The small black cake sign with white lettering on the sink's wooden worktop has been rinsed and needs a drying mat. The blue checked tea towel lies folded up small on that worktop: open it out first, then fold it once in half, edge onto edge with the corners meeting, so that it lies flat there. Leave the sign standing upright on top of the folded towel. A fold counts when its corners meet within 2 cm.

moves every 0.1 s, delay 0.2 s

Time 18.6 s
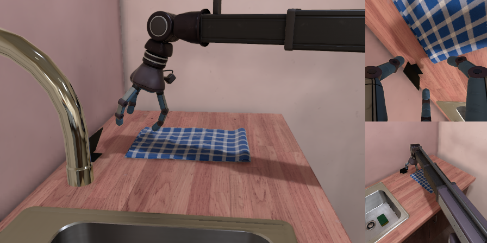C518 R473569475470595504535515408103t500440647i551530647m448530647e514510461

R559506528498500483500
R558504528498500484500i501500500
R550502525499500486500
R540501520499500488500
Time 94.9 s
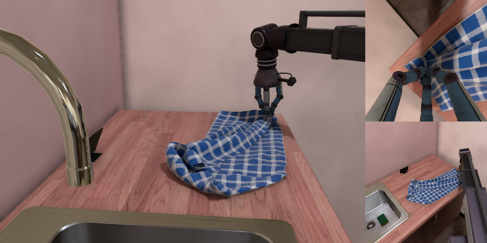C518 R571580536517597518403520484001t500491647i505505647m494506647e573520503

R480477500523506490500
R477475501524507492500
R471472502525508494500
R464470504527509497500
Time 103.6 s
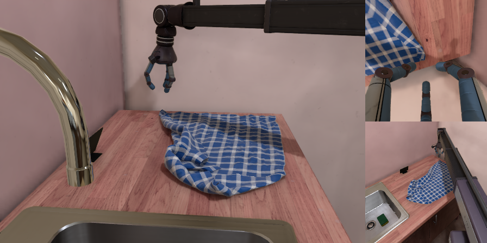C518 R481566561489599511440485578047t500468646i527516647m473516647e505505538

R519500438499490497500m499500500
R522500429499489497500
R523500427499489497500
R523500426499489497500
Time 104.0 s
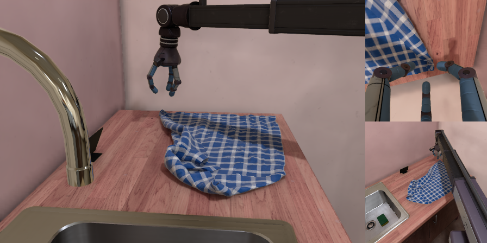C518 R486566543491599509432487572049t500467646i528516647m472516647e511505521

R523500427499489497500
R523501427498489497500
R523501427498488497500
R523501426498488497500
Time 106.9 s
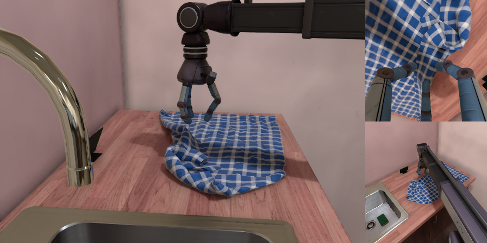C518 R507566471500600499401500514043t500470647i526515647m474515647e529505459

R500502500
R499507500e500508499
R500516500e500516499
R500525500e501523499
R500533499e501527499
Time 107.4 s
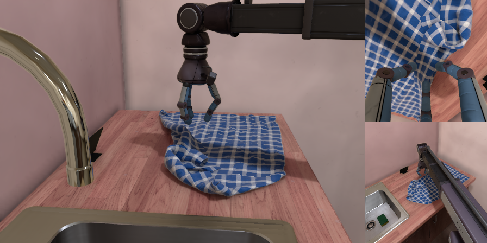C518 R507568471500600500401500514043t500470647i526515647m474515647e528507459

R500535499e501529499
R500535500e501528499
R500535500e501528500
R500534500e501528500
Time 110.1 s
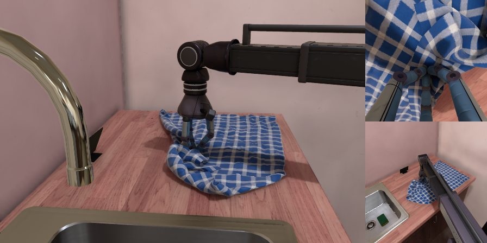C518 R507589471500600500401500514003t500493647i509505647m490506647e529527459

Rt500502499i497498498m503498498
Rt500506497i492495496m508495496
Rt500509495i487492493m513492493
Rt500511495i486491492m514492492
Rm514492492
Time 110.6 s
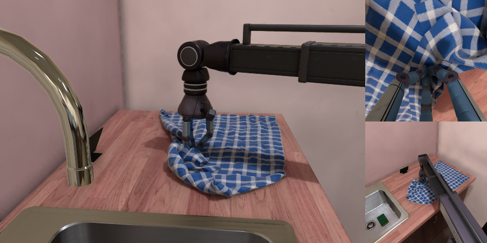C518 R507589471500600499401500514001t500495648i509505648m491505648e529527459

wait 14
R499498500
R499491500e501491499
R500482500e501482499
R500474500e501475499
R500472500e501473499
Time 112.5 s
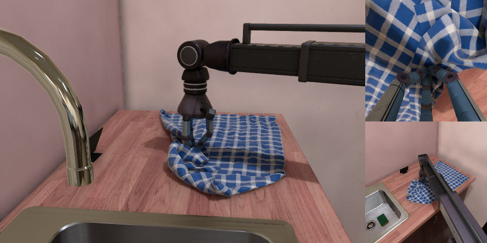C518 R507586471500600499401500514000t500495648i509505648m492505648e528525459

R500477500e501477500
hold
R500495500
hold
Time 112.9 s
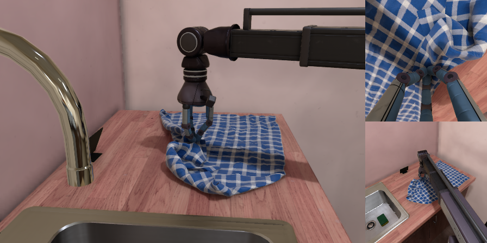C518 R507578471500600500401500514000t500495648i509505648m492505648e529517459

hold
R502500497500500497500t500507496i488493493m510493494
R505499493500501493500t500496498i498499496m500499497
R510498485499503487500t500484499i509506498m490505499
R514496478499505484500t500481499i513508498m486508499
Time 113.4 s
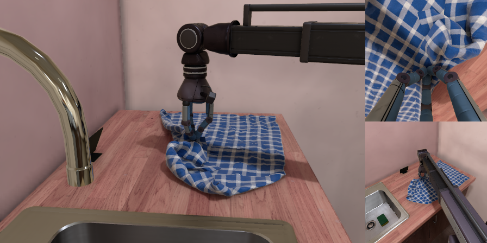C518 R507578471502600500401502514000t500495648i509505648m492505648e527517459

R517496469499506487500t500483500i514509500m485508500
R519498462501508494500t500492500i508505500m492505500
R517501458502509504500
R513503458502509512500
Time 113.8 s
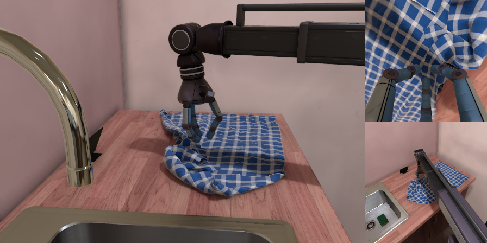C518 R512577463517599498403517519031t500476646i520512646m480512646e525516451

R507503466502507515500
R504502476501505513500
R501501487501503509500
R500500494
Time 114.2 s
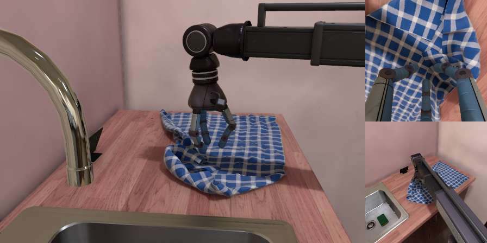C518 R516578450505600500404505529035t500474646i522513646m478513646e537516439

hold
hold
hold
R502500503501499496500t500497500i503502500m497502500
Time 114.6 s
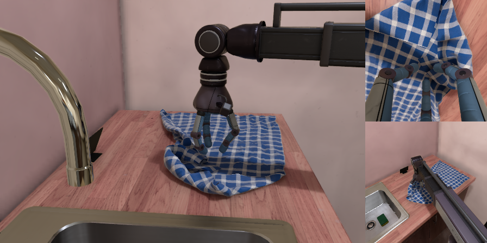C518 R516578447499600500405499531035t500474646i522513646m478513646e539516437

R503499507502498491500t500491500i508505500m492505500
R503498513503495485500t500486500i513507500m487507500
R501496519503493481500t500487500
R497493528502488479500m492504500
R490492536500483481500
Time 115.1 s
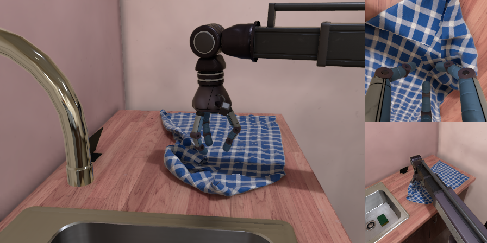C518 R517577451513599503404512526059t500462647i532519646m468519646e532516439

R481494541497479487500
R473498542495476495500
R468502542493475503500
R467505540492475508500
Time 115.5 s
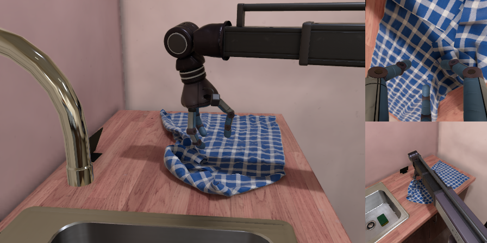C518 R512575464529596506404528504066t500458647i535520646m464521646e518516450

R472507534492478514500
R478506525493483518500
R487505515494488518500
R492502508496493515500
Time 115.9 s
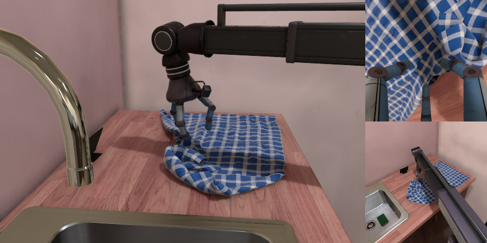C518 R503577475517598503404518479066t500458647i535520646m464521646e515516463

R496501504498496510500
R498500501499499505500
hold
hold
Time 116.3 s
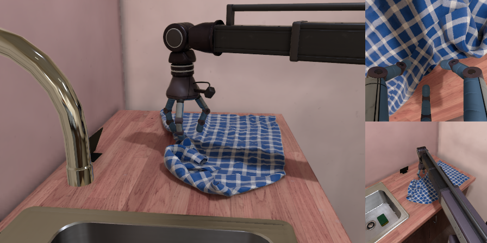C518 R500578478501600500405501470066t500458647i535520646m464521646e521516466

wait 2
R500501500
R500505500e500506500
R500513500e500513500
R500521500e500521500
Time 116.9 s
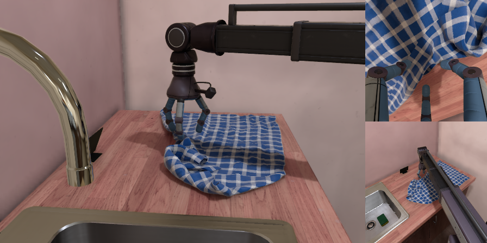C518 R500578478500600500404500470066t500458647i535520646m464521646e521517466

R500525500e500525500
R500522500e500522500
R500513500
hold
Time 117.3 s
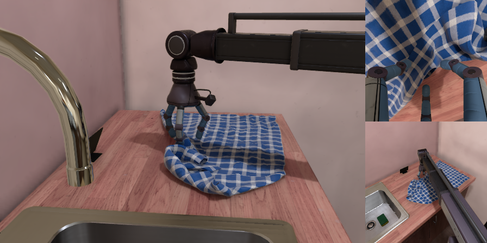C518 R500585478500600500404500470066t500458647i535520646m464521646e521524466

hold
hold
Rt500505500i496498500m504498500
hold
Rt500505500
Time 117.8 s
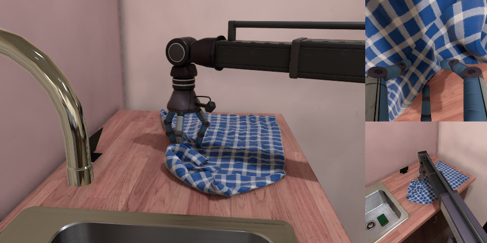C518 R500587478500600500404500470065t500459647i535520646m464520646e521525466

Rt500505500i497498500m504498500
Rt500505500i497498500m504498500
Rt500505500i497498500m504498500
Rt500505500i497498500m504498500
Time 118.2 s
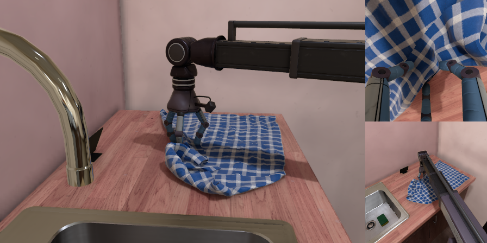C518 R500587478500600500404500470054t500466647i530518646m469518646e521525466

Rt500505500i497498500m504498500
Rt500505500i497498500m504498500
Rt500505500i497498500m504498500
Rt500505500i497498500m503498500
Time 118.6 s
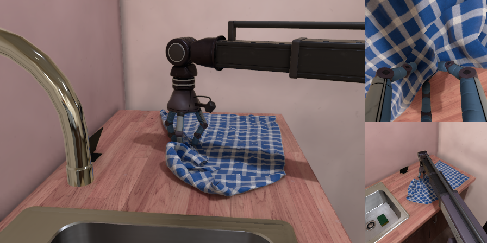C518 R500587478500600500404500470044t500472647i527516646m474515646e521525466

Rt500505500i497498500m504498500
Rt500505500i497498500m503498500
Rt500505500i497498500m504498500
Rt500505500i497498500m504498500
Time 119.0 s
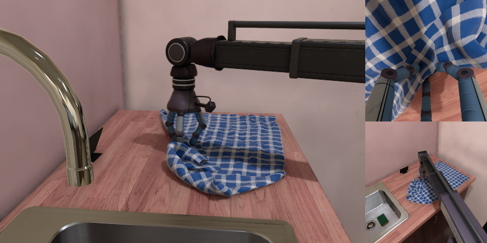C518 R500587478500600500404500470034t500478647i524514646m478513646e521525466

Rt500505500i497498500m504498500
Rt500505500i496498500m504498500
Rt500505500m504497500
Rt500505500i496498500m504497500
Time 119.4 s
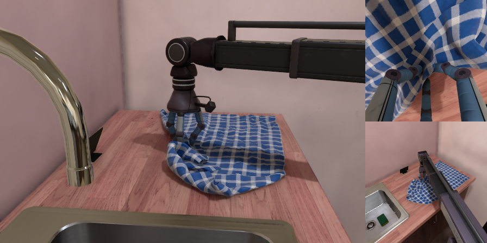C518 R500587478500600500404500470024t500485647i521512646m482511646e521525466

Rt500505500i496498500m504497500
Rt500505500i496498500m504498500
Rt500506500i496497500m504498500
Rt500506500i496497500m504497500
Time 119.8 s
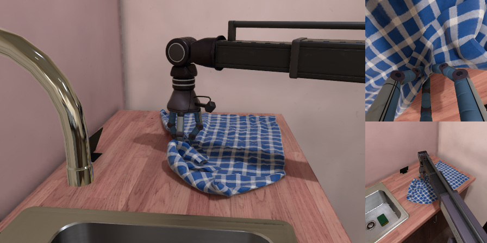C518 R500587478500600500404500470014t500490647i517510647m486508647e521525466

Rt500506500i495497500m505497500
Rt500507499i495497500m505497500
Rt500507498i494496499m506496499
Rt500503498i493495498m507495498
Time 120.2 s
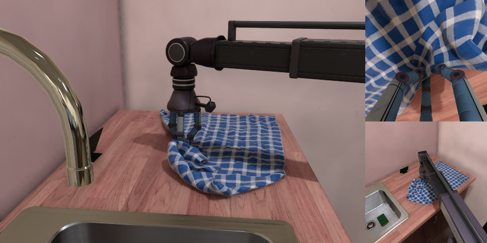C518 R500587478500600500404500470008t500494649i515509648m489507648e521525466

Ri492495498m503497498
Rt500506497i494496497m506496496
Rt500510495i492494495m510494494
Rt500513494i489493493m514492492
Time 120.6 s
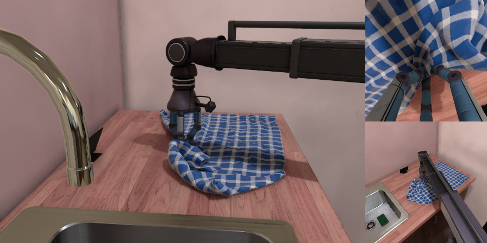C518 R500587478500600500404500470005t500494648i512508648m489507648e521525466

hold
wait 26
R499498500
R499492500e500492500
R499483500e500483500
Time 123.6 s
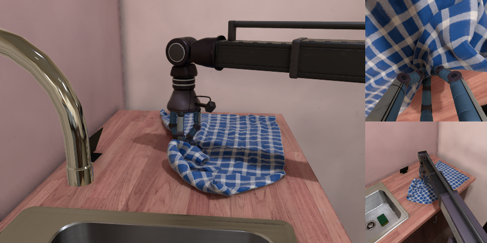C518 R500587478500600500404500470004t500496648i511508647m490507648e521525466

R500475500e500476499
R501473500e500473499
R501478500e500478499
hold
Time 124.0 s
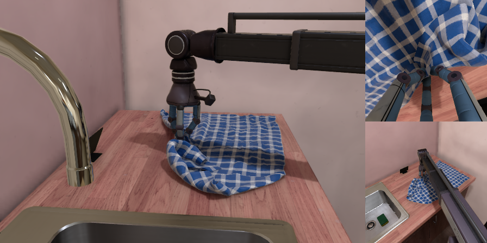C518 R500579478500600500404500470004t500496648i511508647m490507648e521519466

hold
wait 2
R499500500500500499500
R495499500499500496500
R489499501498500492500
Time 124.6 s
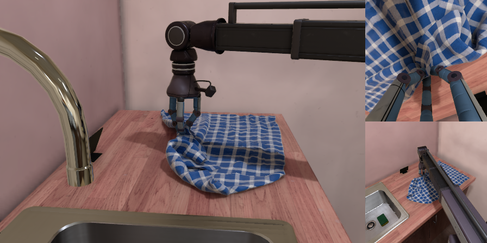C518 R500577478500600500404500470004t500496648i511508647m490507648e521516466

R480498502496500486500
R470496504495500483500
R463494505495500482500
R459493505495500484500
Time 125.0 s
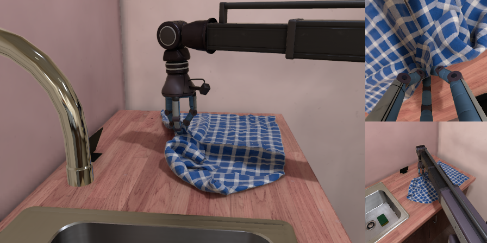C518 R495576479514599496405512470004t500496648i511508647m490507648e508515469

R459493505496500488500
R459494505497500491500
R464496504498500494500
R471497503499500496500
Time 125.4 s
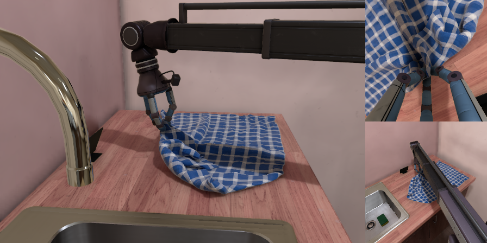C518 R481574481529595491408525469004t500496648i511508647m490508648e485515475

R483498502
hold
hold
hold
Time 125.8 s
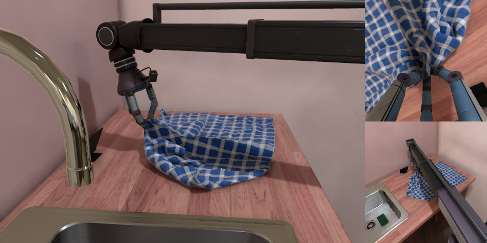C518 R474573482533594490409528469004t500496648i511508647m490508648e476515477

hold
R500500500
R500505500e500505500
R500513500e500513500
R500522500e500521500
R500525500e499525500
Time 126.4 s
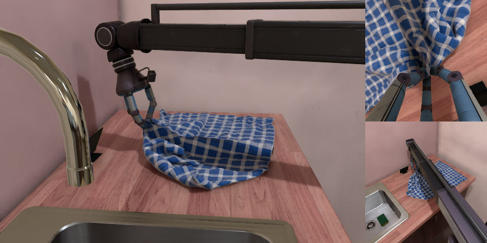C518 R474576482532594490409528469004t500496648i511508647m490508648e476517477

R500522500e499523500
R500514500e499514500
hold
R500501500
